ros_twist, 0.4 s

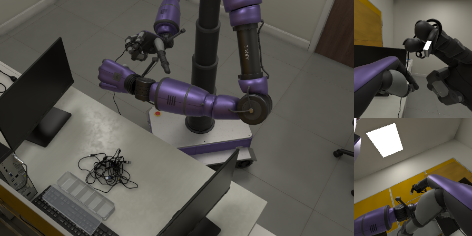R 345 255 1129, 4 100 7, 73 -7 68, 168, tips 26 -18 216, 42 185 217, 11 185 219, -17 70 115, -37 68 105. L 508 167 1010, -4 -75 -66, -90 31 -30, 0, tips 13 -86 213, 33 -80 217, 11 -80 109, -18 -75 98, -39 -73 89. Camera 471 1529 2286, -12 -62 -78, -98 17 2

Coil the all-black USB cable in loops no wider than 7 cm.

right_twist: {linear: {x: 0.000, y: 0.000, z: 0.000}, angular: {x: 0.00, y: 0.00, z: 0.00}}
right_gripper: {position: 0.168}
right_thumb: {thumb_x: 0.000, thumb_y: 0.000, thumb_z: 0.000}
right_index: {index_x: -0.001, index_y: -0.002, index_z: 0.001}
right_middle: {middle_x: -0.001, middle_y: -0.002, middle_z: 0.002}
right_ring: {ring_x: 0.000, ring_y: 0.000, ring_z: 0.000}
right_little: {little_x: 0.000, little_y: 0.000, little_z: 0.000}
left_twist: {linear: {x: 0.000, y: 0.000, z: 0.000}, angular: {x: 0.00, y: 0.00, z: 0.00}}
left_gripper: {position: 0.000}
left_thumb: {thumb_x: 0.000, thumb_y: 0.000, thumb_z: 0.000}
left_index: {index_x: 0.000, index_y: 0.000, index_z: 0.000}
left_middle: {middle_x: 0.000, middle_y: 0.000, middle_z: 0.000}
left_ring: {ring_x: 0.000, ring_y: 0.000, ring_z: 0.000}
left_little: {little_x: 0.000, little_y: 0.000, little_z: 0.000}
